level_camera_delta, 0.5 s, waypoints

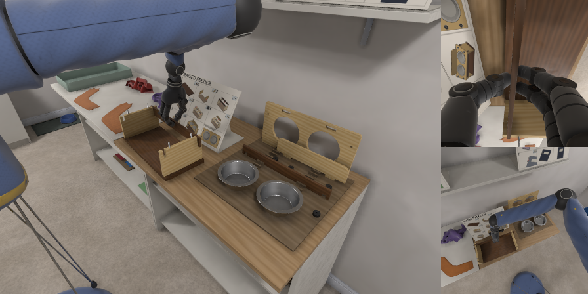R -220 548 1037, -16 98 14, -75 -3 -66, 4, tips 0 -16 176, 15 12 178, -15 11 178. Base. Camera 685, 0 56 83, 100 0 0

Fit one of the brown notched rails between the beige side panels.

R500502500500500500521t500487500i500514500m500515500 B500500500
